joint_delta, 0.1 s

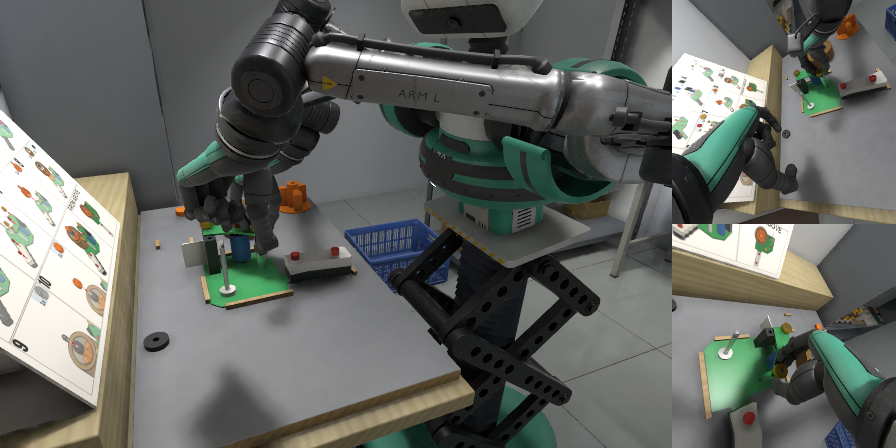R joints 134 17 -119 112 88 -87 132, 464 -48 113, 0 0 -100, 72 -70 0, 29, tips 14 26 124, 24 69 125, 6 70 125, -10 42 57, -22 41 51. L joints 128 59 -108 94 128 -66 -40, 526 200 212, 1 -1 -100, -35 94 -1, 37, tips 15 -11 113, 15 -83 114, 7 -44 74, -10 -40 66, -21 -39 60. Torso joints 212. Base. Camera 587 643 440, -33 -84 -43, -93 36 -1

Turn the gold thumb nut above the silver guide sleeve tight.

R520596480597380634309505t501496501i500502500m500502500r500499506l501499505 L499499500499500501499499t499500500i500500500m500500500r500500500l501500500 B500500500
